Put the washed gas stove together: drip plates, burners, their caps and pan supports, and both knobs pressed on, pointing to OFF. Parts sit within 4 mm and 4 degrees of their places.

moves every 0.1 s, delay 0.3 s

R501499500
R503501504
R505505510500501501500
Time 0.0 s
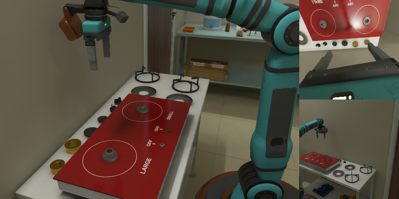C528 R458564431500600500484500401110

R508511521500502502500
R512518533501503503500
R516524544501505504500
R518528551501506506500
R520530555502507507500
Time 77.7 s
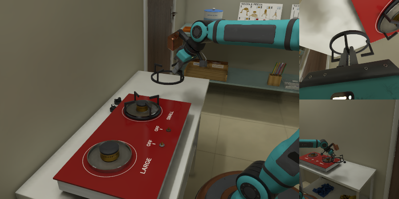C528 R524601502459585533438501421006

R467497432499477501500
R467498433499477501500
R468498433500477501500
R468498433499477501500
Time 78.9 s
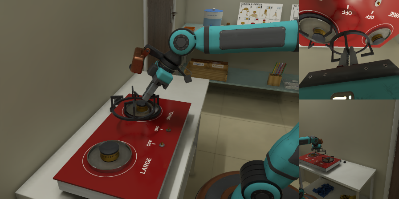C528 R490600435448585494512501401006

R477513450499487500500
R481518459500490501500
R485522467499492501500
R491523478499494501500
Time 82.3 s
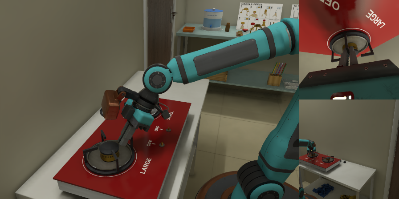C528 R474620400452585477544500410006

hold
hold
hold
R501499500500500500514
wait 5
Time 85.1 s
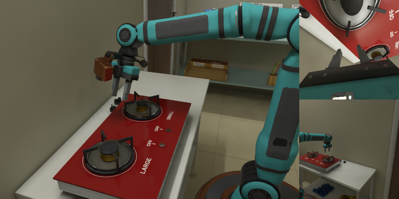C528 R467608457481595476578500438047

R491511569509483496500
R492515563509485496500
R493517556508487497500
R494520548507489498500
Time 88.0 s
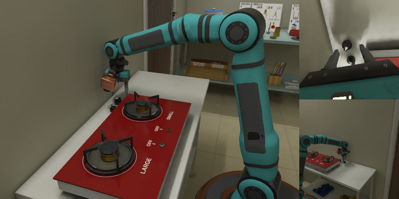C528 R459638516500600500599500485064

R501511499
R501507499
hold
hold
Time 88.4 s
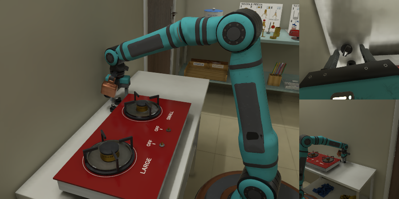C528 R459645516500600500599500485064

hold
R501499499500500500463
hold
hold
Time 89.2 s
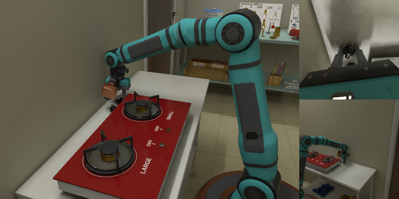C528 R459647516500600500599500485037

hold
R500490499500501500500
R501481498500502500500
R502467496500504500500
R504458494500507500500
R506454491500508501500
R509456487500509500500
R511460483500509500500
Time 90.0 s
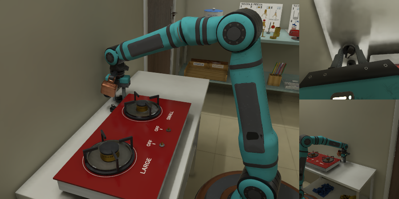C528 R459642515500600500599499483037

R513463479500510500500
R515467476500510500500
R518469472500511500500
R521473468500511500500
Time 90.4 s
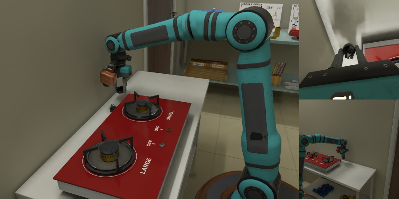C528 R461628512500600500596500473037

R523476465500512500500
R525480461500513500500
R527483458500514500500
R529486454500516500500
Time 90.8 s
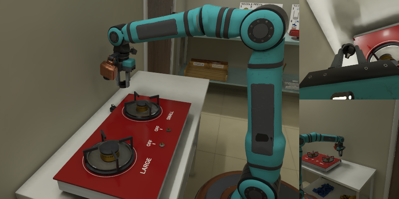C528 R467618503500600500592500461037

R532489451500517500500
R534492448500518500500
R536495445500519500500
R537497443499519500500
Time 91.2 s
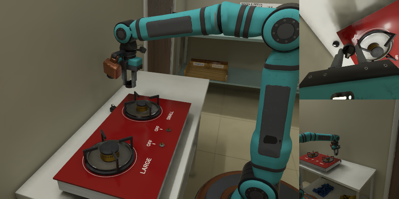C528 R475612490500600500585500447037

R538499441499519500500
R538500441499519500500
R539501440500519500500
R538504442500518500500
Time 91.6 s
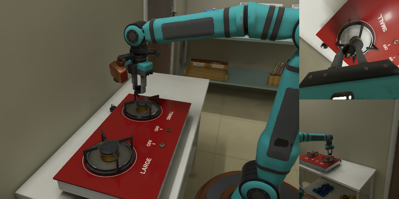C528 R487610471500600501571500430037

R537507444499516500500
R533511450499514500500
R529514456499512500500
R524518464499510500500
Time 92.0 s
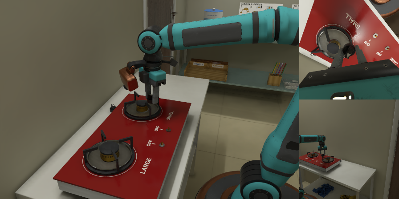C528 R500611451500600501554501416037

R519522472499508500500
R512522482499506500500
R507520489500504500500
R504514495
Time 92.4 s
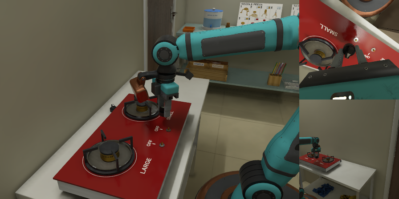C528 R510615436500600500540500408037

R502509498
hold
hold
hold
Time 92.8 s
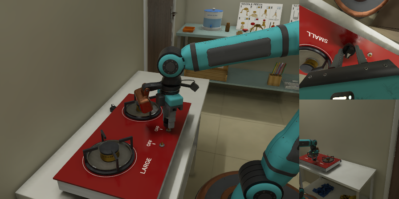C528 R513623431500600500535500406037

hold
hold
R501499500
R501499501
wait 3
R501503500
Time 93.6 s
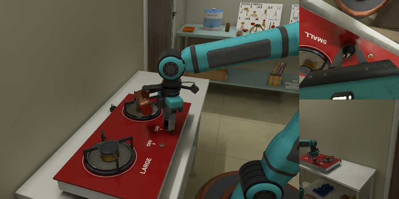C528 R513624431500600500535500406037

R501507500
R501509500
R501508500
R501506500
R501504500
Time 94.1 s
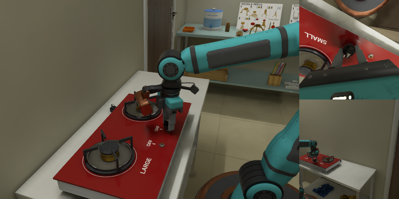C528 R513625431500600500535500406037

R501502500
R501501500
hold
hold
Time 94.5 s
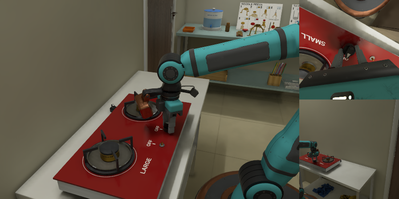C528 R513628431500600500535500406037

R501504500
R501507500
R501510500
R501512500500501500500
R501513500
R501514500
R501515500
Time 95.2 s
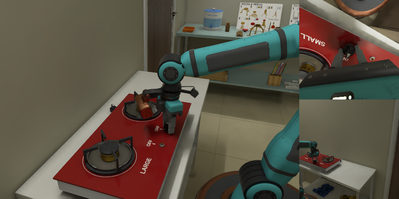C528 R513628431500600500535500406037

hold
hold
hold
hold
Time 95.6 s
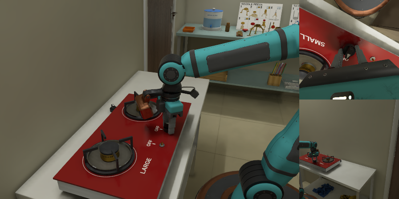C528 R513628431499600500534500406037

R501508500
R501504500
R501500500
R501497500
hold
hold
hold
R501497500500500500515
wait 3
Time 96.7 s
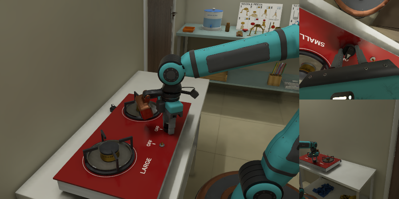C528 R513629431500600500534500406037

hold
hold
R501491499
R501482500
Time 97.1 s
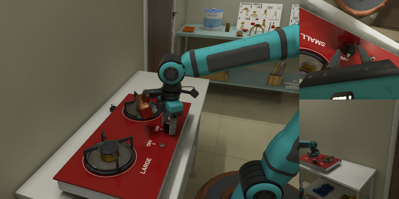C528 R513628431500600500534500406052

R500473501500498500500
R498469503500495500500
R492469509500491500500
R486472516500488500500
R478477526500484500500
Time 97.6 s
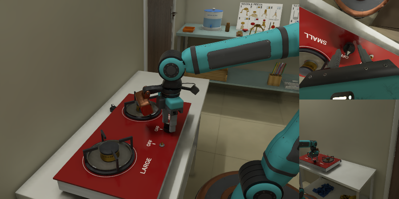C528 R513624431500600500535500406052

R470481534500480500497
R463486542500475500500
R459489547500471500500
R456492551501467500500
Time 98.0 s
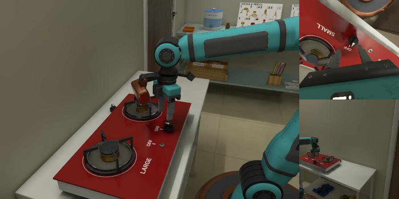C528 R509614436499600500546500411052

R455495552501464500491
R454497553501463500500
R454498553501462500495
R455500552501462500500
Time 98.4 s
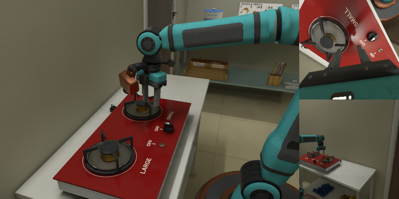C528 R495610451500600499572500431049

R456503550500463500496
R460506546500466500500
R463509543500470500500
R467512538501473501500
